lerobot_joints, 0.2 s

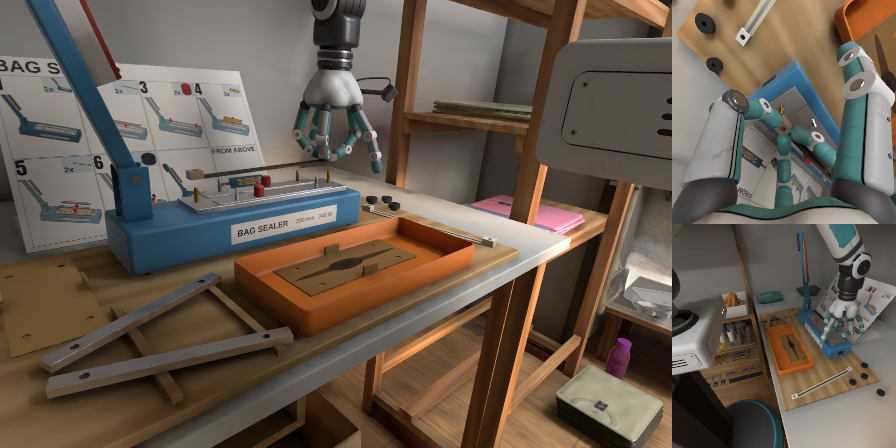R joints -4 38 101 0 42 -89, 606 37 128, 0 0 -100, -4 100 0, 17, tips 0 -18 132, 89 -29 145, 9 13 132, -10 13 132, -89 -29 145. Torso joints 785. Base. Camera 33 494 264, 72 -61 -33, -63 -78 6
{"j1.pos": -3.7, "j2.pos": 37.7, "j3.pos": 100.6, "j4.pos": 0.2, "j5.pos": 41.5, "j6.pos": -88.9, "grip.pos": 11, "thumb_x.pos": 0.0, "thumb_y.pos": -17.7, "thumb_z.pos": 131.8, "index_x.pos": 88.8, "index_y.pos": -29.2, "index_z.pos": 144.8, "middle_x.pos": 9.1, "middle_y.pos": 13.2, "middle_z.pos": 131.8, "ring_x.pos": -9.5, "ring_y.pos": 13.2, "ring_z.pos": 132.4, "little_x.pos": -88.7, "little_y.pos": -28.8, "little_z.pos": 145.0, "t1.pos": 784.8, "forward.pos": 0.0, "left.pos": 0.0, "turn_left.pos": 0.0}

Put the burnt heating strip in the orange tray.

{"j1.pos": -4.1, "j2.pos": 34.0, "j3.pos": 105.7, "j4.pos": -1.0, "j5.pos": 40.3, "j6.pos": -87.1, "grip.pos": 1, "thumb_x.pos": 0.0, "thumb_y.pos": -5.1, "thumb_z.pos": 122.2, "index_x.pos": 88.9, "index_y.pos": -29.3, "index_z.pos": 144.7, "middle_x.pos": 3.3, "middle_y.pos": 4.1, "middle_z.pos": 123.6, "ring_x.pos": -4.3, "ring_y.pos": 1.3, "ring_z.pos": 123.4, "little_x.pos": -88.7, "little_y.pos": -28.6, "little_z.pos": 144.6, "t1.pos": 784.8, "forward.pos": 0.0, "left.pos": 0.1, "turn_left.pos": 0.0}
